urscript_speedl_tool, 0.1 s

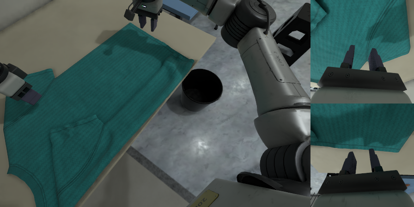R -27 393 521, -1 100 0, -92 0 40, 36. L -397 393 201, 0 100 0, -90 0 44, 39. Base. Head -37 66. Camera 466, 0 92 40, 100 0 0

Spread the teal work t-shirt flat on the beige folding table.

speedl(in_tool([-0.009, 0.071, 0.007, 0.05, -0.11, 0.00]), a=5) # right
rq_move(157) # right
speedl(in_tool([-0.018, 0.115, 0.006, 0.04, -0.11, -0.01]), a=5) # left
rq_move(149) # left
set_base([0.000, 0.000, 0.00])
set_head([0.00, 0.00])
